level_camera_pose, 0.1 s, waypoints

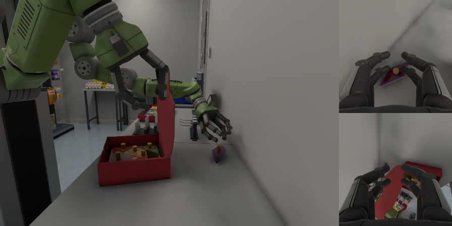R -39 54 385, 44 85 29, -85 50 -17, 24, tips 18 -20 146, 18 20 147, -18 20 147, -18 -20 146. L 195 233 647, 38 57 -73, -89 1 -46, 24, tips 18 20 147, 18 -20 147, -18 -20 146, -18 20 146. Base. Camera 1083, 0 23 97, 100 -1 0
R490514346544585529415550483024t500500500i500500500m500500500r500500500 L549558412538557427411501454024t500500500i500500500m500500500r500500500 B500500500

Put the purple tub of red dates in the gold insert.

Ri500500499m500500501 L549559411539556427411501453025
